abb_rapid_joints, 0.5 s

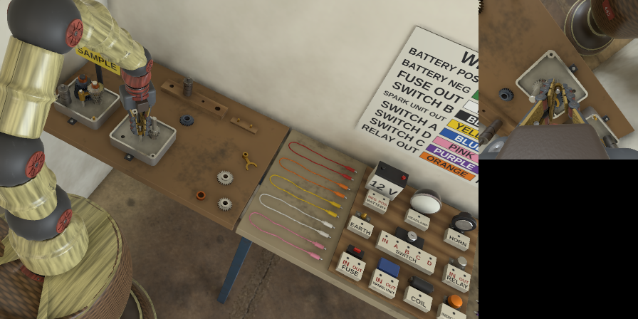R joints -10 -3 38 108 -1 36 134, 461 78 100, 1 -1 -100, -84 55 -1, 15. Torso joints 172. Base. Camera -192 -467 1169, 56 18 -81, 50 -85 16
MoveAbsJ [-10.4,-2.6,37.6,108.4,-0.7,36.1,134.3], vmax, fine, tool0;
g_MoveTo 14.6;
Set_torso [172.0];
Set_base [0.0,0.0,0.0];

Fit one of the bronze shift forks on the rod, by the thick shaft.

MoveAbsJ [-10.3,-2.1,37.9,108.2,-0.7,35.4,134.3], vmax, fine, tool0;
g_MoveTo 0.0;
